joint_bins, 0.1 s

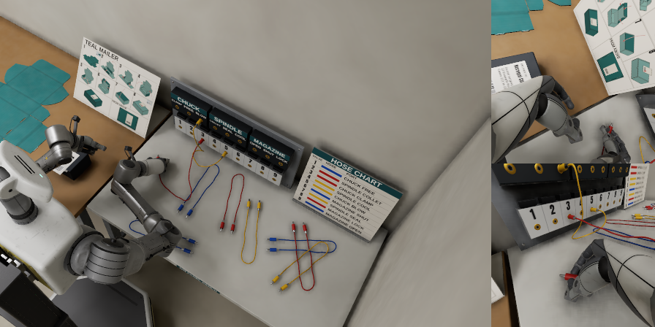R joints 37 7 -70 79 -16 -85 148, 649 64 3, 53 37 -77, 57 -82 0, 0, tips 18 38 121, 19 62 123, 7 47 71, -11 45 62. L joints 4 27 -18 139 21 -99 139, 512 220 131, 48 -69 -54, -18 -68 71, 11, tips 17 -31 122, 18 -70 123, 7 -47 80, -11 -43 71. Torso joints 774. Base. Camera -155 -722 1715, 49 23 -84, 52 -85 8

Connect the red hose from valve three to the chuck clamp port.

130 129 130 136 131 120 125 0 128 128 128 128 128 128 128 129 127 128 129 127 128 128 128 128 128 128 128 27 128 128 128 128 128 128 128 128 128 128 128 128 128 128 128 128
